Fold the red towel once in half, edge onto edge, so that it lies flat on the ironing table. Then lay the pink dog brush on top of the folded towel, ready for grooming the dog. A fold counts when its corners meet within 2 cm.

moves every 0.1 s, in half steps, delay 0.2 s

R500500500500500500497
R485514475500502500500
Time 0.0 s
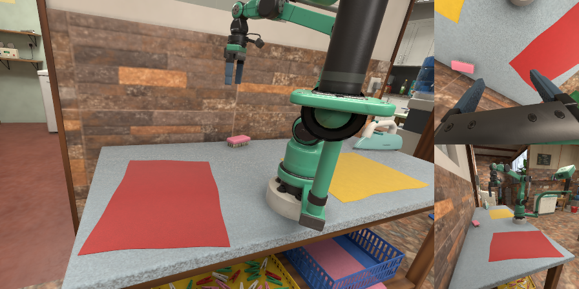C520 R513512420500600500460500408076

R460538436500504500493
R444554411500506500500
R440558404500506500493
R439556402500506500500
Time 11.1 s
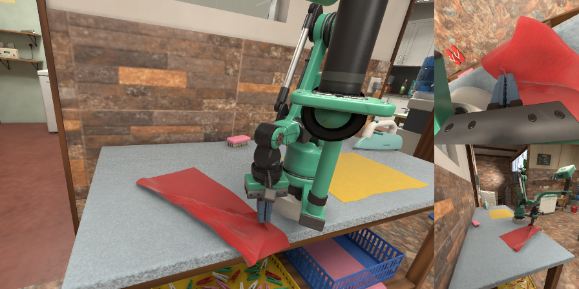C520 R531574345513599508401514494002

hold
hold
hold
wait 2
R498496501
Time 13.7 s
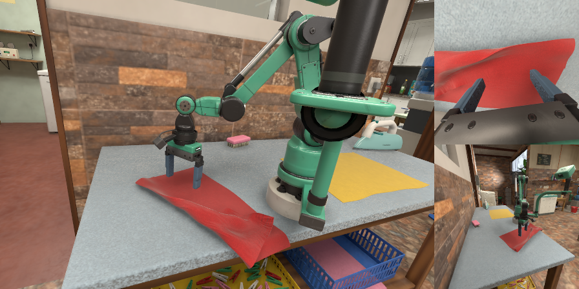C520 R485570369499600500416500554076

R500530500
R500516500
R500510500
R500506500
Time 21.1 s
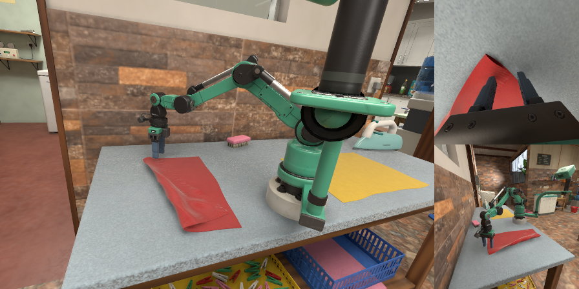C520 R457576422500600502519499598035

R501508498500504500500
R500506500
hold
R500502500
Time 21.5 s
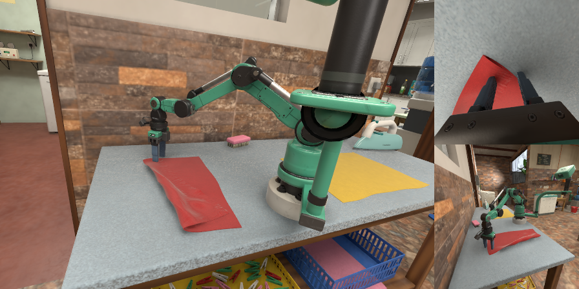C520 R457579421500600501525499597035

R500502500500500500494
hold
R499502498
hold
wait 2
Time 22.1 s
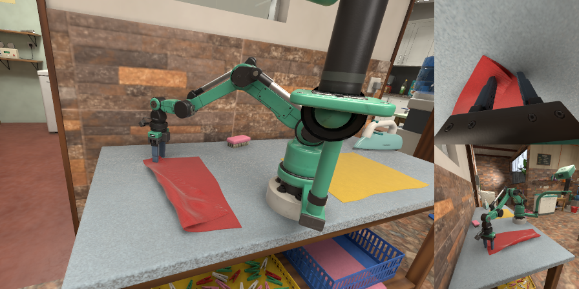C520 R457579420500600501525499597029

R500502500500500500492
R499502498
R499502496500500500490
R498502494500500500490
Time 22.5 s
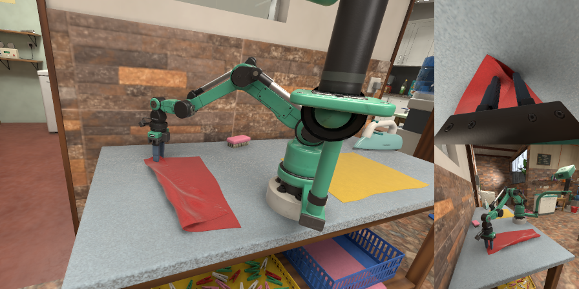C520 R457579420500600501525500597021

R498502492500500500495
R497500490
R497500490500500500495
R498500492
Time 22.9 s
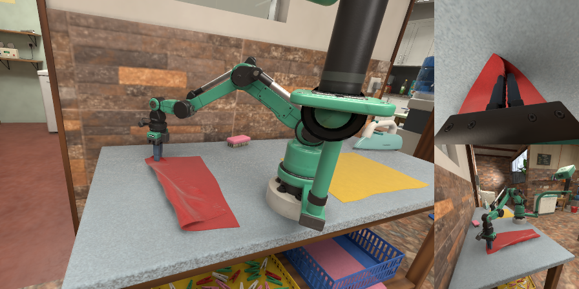C520 R456579419500600500525500597004

R498500492
R498498492
R500496494
hold
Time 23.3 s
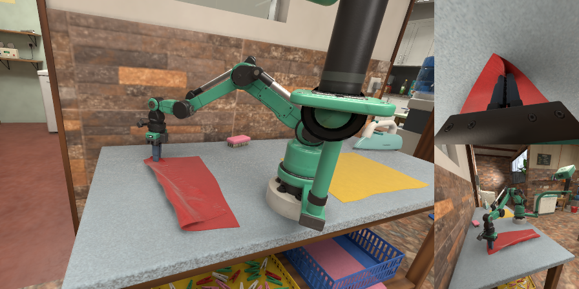C520 R456579417500600500525500597002

hold
hold
R497470503
R496440507500502500500
R499430511500504500500
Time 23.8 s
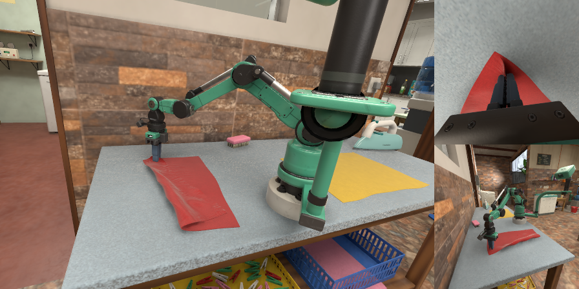C520 R456579417500600500525500597002

R501428510
R507430511500504500500
R515434510500504500500
R526442512500506500500
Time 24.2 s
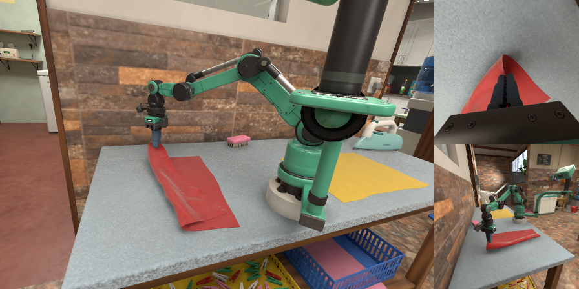C520 R456565419500600500527500596002

R533452514500508500500
R525474510
R509492504
hold
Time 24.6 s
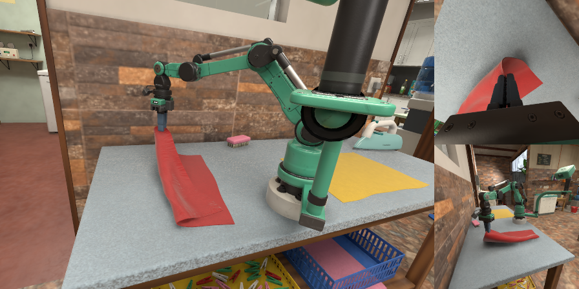C520 R461552421500600500531500595002

hold
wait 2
R524502512500504500500
R548506525500506500500
R558510530500508500500
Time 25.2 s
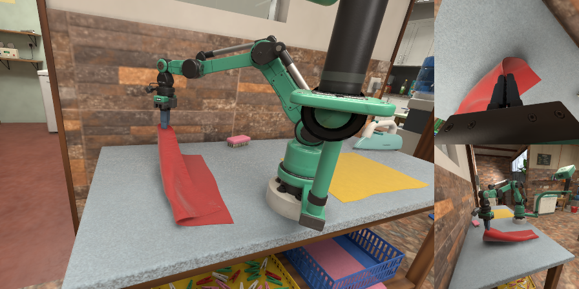C520 R462551422500600500532500595002

R555516529500508500500
R553520529499508498500
R551520528499508498500
R532512519
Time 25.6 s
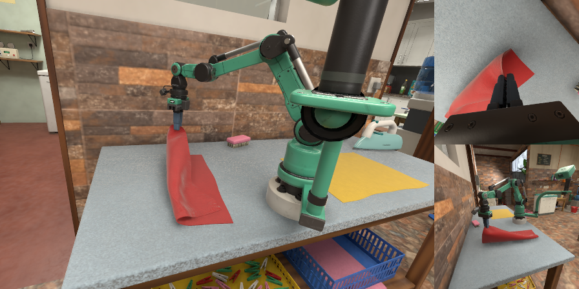C520 R473553427499600500537500593002

hold
hold
R500500500
hold
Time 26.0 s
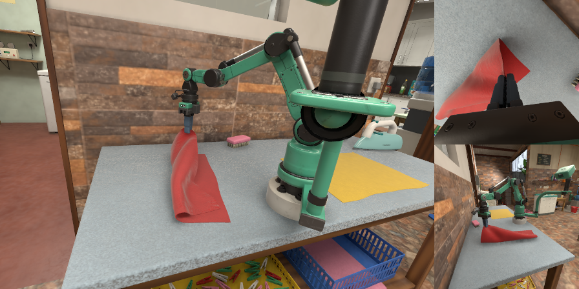C520 R480556431500600500540500592002

hold
R521518509500506500500
R542538520500510500500
R549548522500510500500
R540550518502508499500
R533550514502506499500
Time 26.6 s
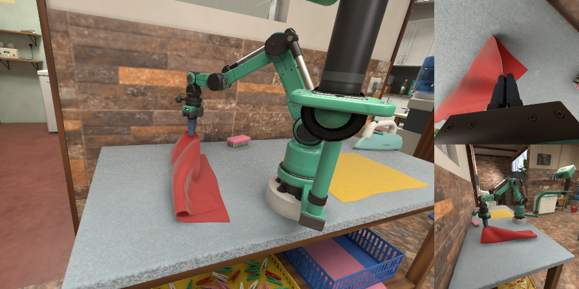C520 R484560433500600500543500590002

R525550510500506500500
R517546508500506500500
R510540506500504500500
R505524503
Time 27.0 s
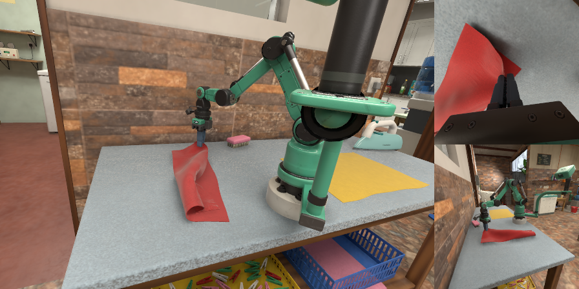C520 R491571436500600501548500588002

hold
hold
hold
hold
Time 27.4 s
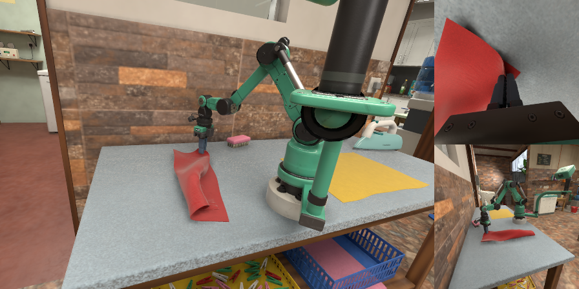C520 R493576437500600501549500587002

R500500500500500500538
hold
hold
hold
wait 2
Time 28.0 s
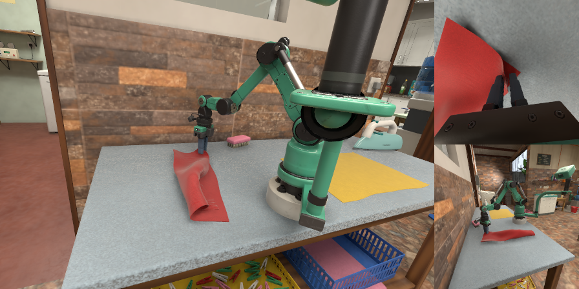C520 R493576437500600500549500587021

hold
R499476498500496500500
R501440498500490500500
R504424476500472500500
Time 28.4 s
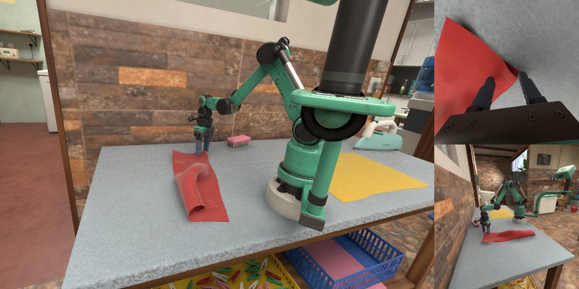C520 R493576437500600501549500587040

R510430444500452500500
R514452413500438500500
R520470395500430500500
R522486393499426498500
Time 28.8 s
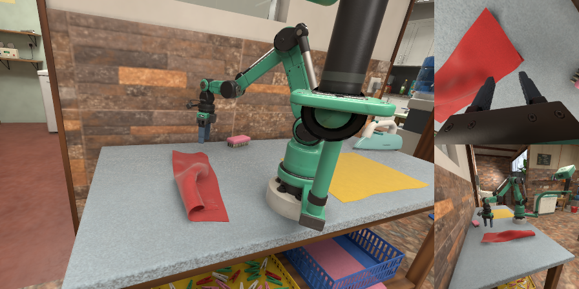C520 R494561429500600501525499597040

R520494389499424498500
R520498389498426501500
R520500389498426501500
R519502392498426499500
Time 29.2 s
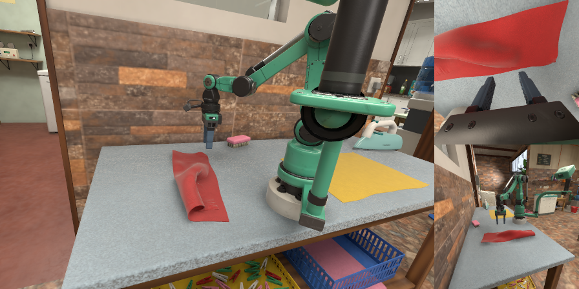C520 R498558406500600501472499596040

R519504392499426498500
R519512392500428500500
R520522395498430501500
R518528402498434499500
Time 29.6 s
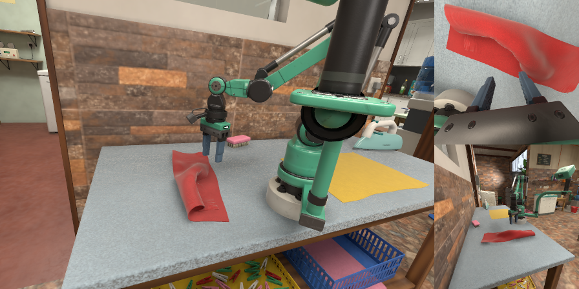C520 R502559383500600501426499568040

R516532405498436499500
R511526431498454501500
R506512467498478501500
hold
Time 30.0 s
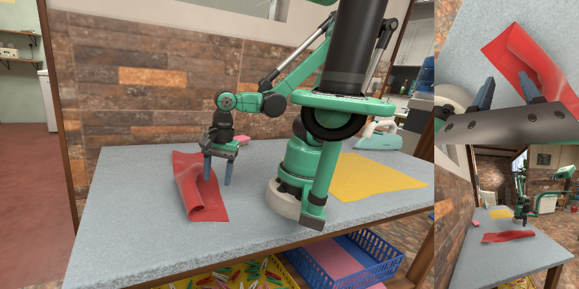C520 R506565363500600500404500527040

hold
R498504501500504500500
R498514501505520497500
R501524502509536494503
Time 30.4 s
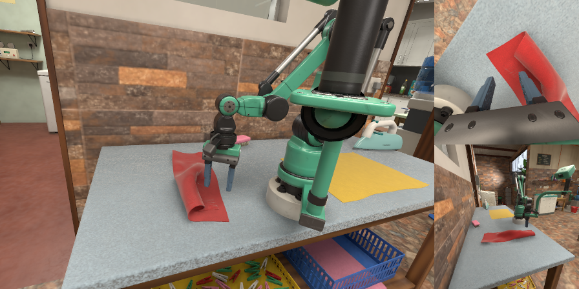C520 R506566360500600500402500522040

R501528502511544493500
R501530504511546495500
R501530504512546497500
R501530502512542497500
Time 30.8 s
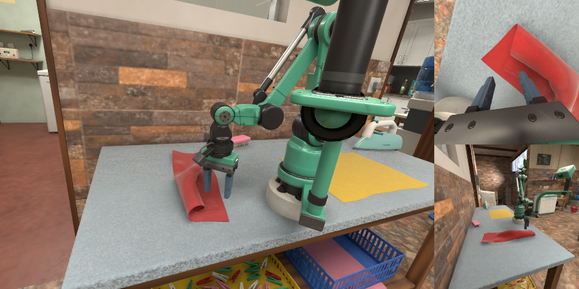C520 R506571361505600505411502546040

R500526500507526496500
R501522502503510497500
R501516502
R500508500
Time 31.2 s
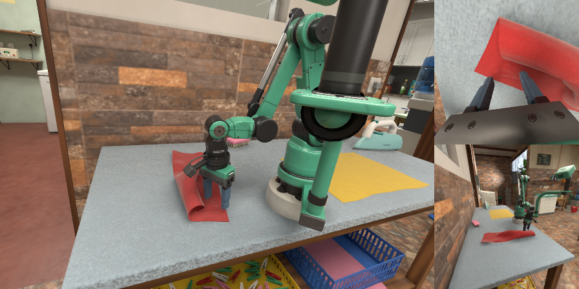C520 R506577361509599510425500566043

R499504498
R498504501500500500493
hold
hold
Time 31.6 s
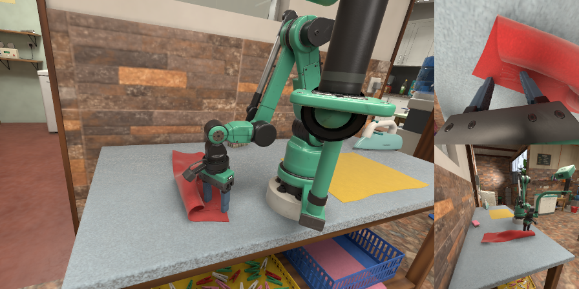C520 R506579361509599510425500566043

hold
R500502500500500500490
R499502502
R495500503500500500490
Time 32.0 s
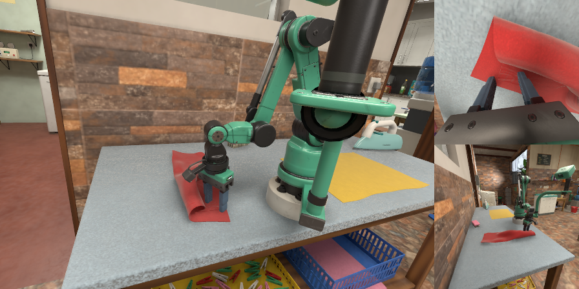C520 R506579361509599511425500566028

R493500506
R491500506500500500492
R492500508
R492500508500500500495
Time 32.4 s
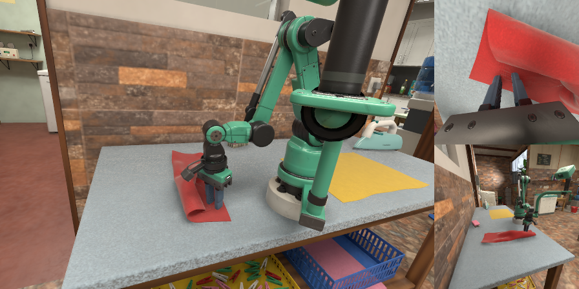C520 R505579362509599511425500567009

R491500506
R491498506
R493496506
R495496505
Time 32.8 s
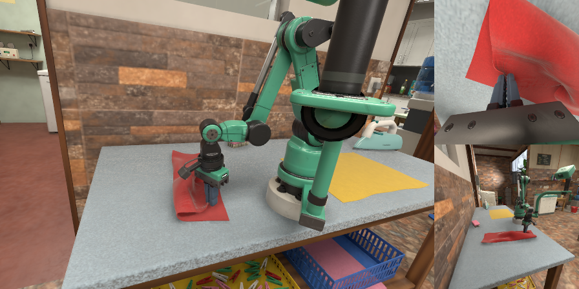C520 R503579364509599510425500567002

hold
hold
hold
R501482496497502503500
R504468491495502503500
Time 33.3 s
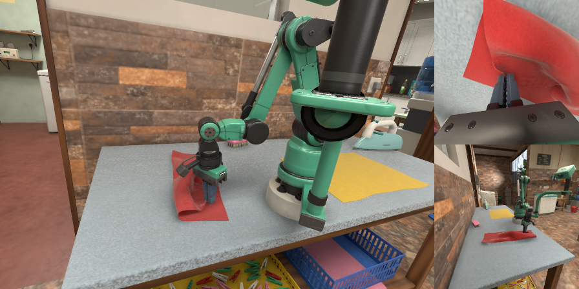C520 R502578365509599511425500567002

R510468485495504503500
R517478477495506503500
R520488472495508503500
R520496474497508503500
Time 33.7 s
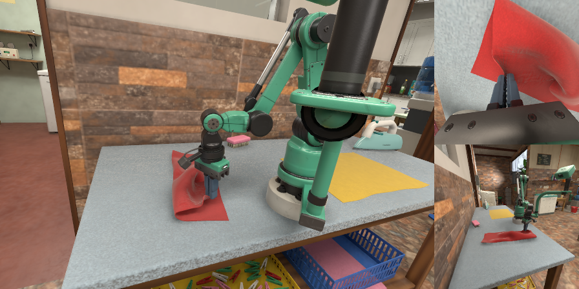C520 R503573363507599508427500568002

R514500484
hold
hold
hold
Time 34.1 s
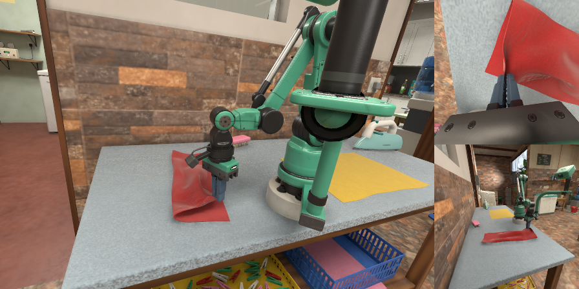C520 R507572358506600505430500571002

hold
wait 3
R507508496500502500500
R513518495500504500500
R513524495500506500500
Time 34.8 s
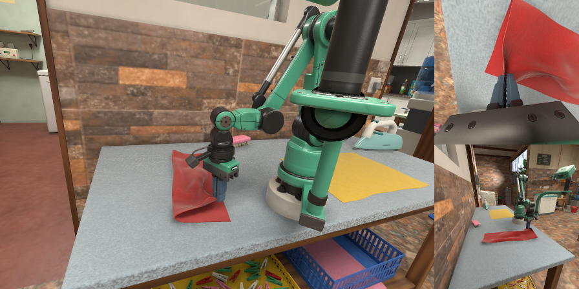C520 R507572358506600505430501571002

R509522496
R503514497500502500500
hold
hold
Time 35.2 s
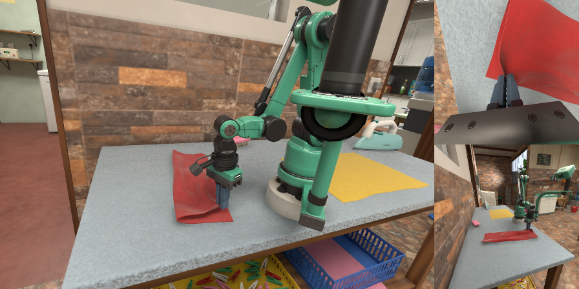C520 R510576357506600505432500573002

hold
R501500502500500500537
hold
R500500500
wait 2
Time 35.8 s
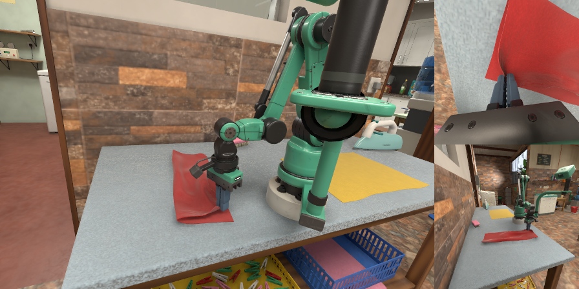C520 R510577357506600505432501574008

hold
R500498500
R500476500
R501446502
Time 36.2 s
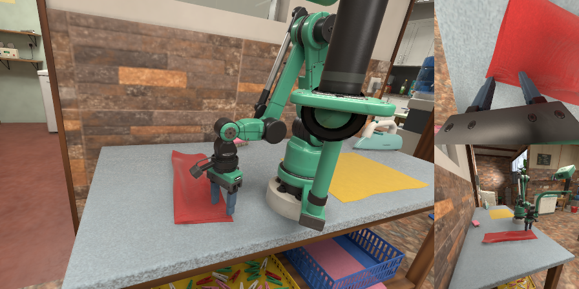C520 R510577357506600505432500574039

R501430518501500502503
R499434552
R500448585499500502507
R500466612
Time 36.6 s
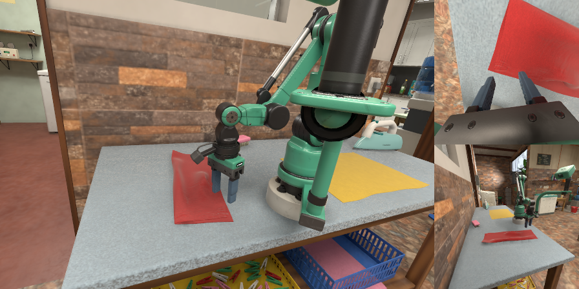C520 R510567358505600505432500574039

R504482625500500500515
R510490626500500500500
R521492627501500502511
R530496622501500502500
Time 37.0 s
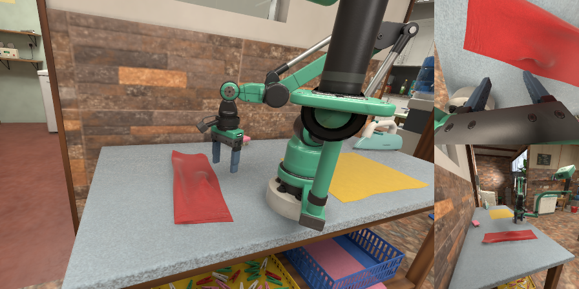C520 R510560379504600504433500574054

R536498623501500502509
R536500623499500502500
R534502621
R529502627
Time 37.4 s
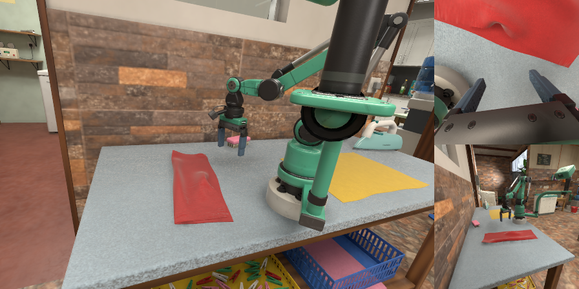C520 R516558405503600503433500574074

R525502628501500502500
R523504626
R521508621
R519512613500500500500
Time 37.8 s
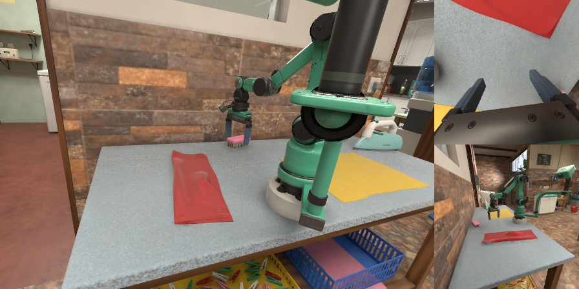C520 R522558430501600501433500574074

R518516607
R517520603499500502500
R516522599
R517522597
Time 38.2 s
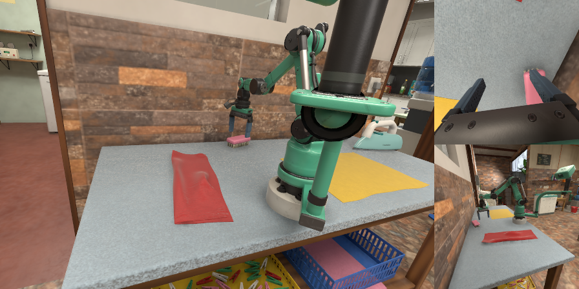C520 R526560454501600501433500574074

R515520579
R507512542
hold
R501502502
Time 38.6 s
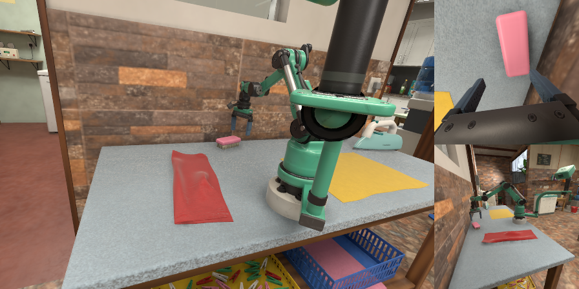C520 R530564473500600500433500574074

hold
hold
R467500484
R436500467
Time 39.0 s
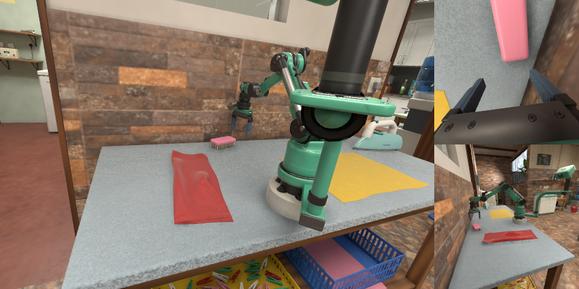C520 R530565475500600500433500574074

R421500461
R426500462
R455500477
hold
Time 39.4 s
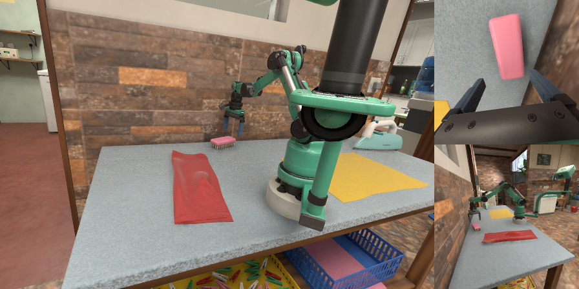C520 R519565470500600500433500574074

R498500499
hold
R500504500
R498524501
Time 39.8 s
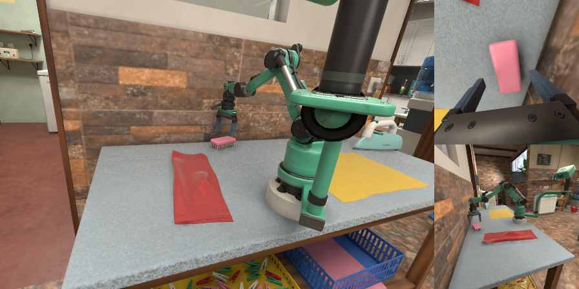C520 R513565467500600500433500574074

R498546499500502500500
R497552497
R499546498500502500500
R500526500
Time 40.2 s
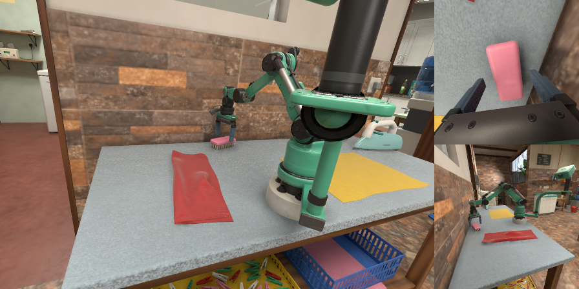C520 R513572466500600500434500575074

hold
R500500500
R500500500500500500469
hold
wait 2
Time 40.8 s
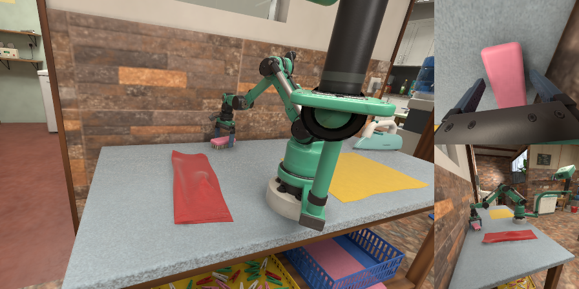C520 R513576466500600500434500575074

hold
hold
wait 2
R499468498500498500490
R497438490500496500500
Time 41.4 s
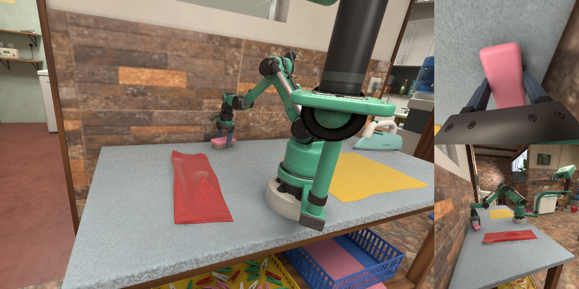C520 R513576466500600500434500575050

R492442461500484500500
R485462427500472500500
R481480404500464500500
R478490394498460501500
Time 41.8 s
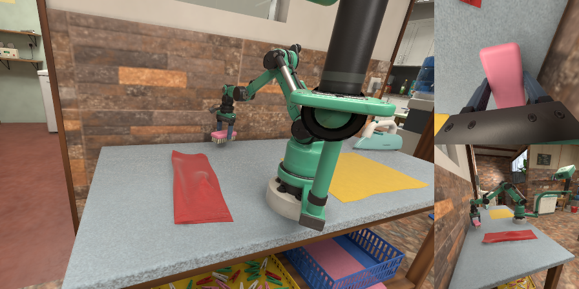C520 R512567463500600500431500572049

R478496394498458501500
R478498392498458501500
R477500390500458500500
R478498394500458500500
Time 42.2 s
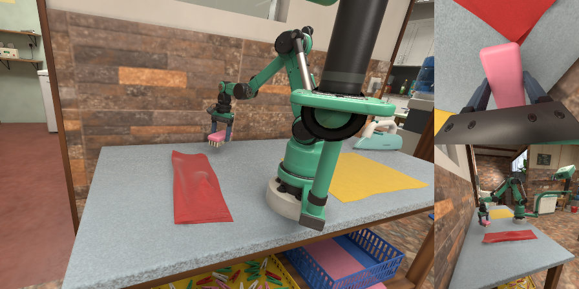C520 R508564442499600500413499550049

R478498392498458501500
R478498394498458501500
R479498396500460500500
R480498400499460498500
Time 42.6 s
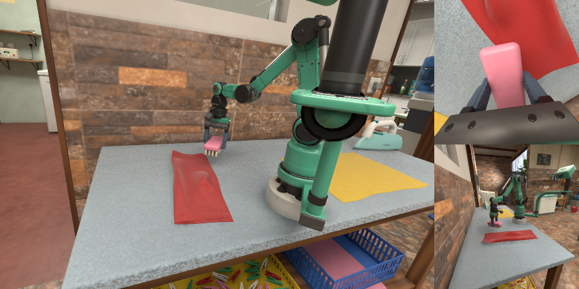C520 R503564419499600500402499521049

R480498402498462499500
R480500410498466501500
R484516432498474501500
R491534459498484501500
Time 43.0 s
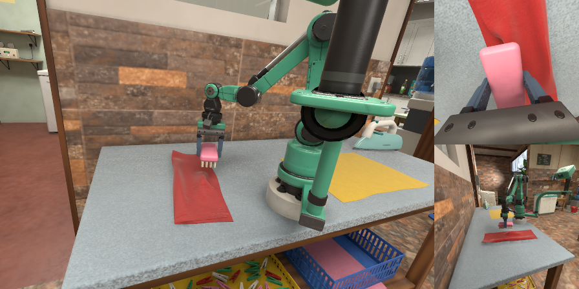C520 R499564398500600500400500492049

R495544481500492500500
R498544492
R499536498
R500524500
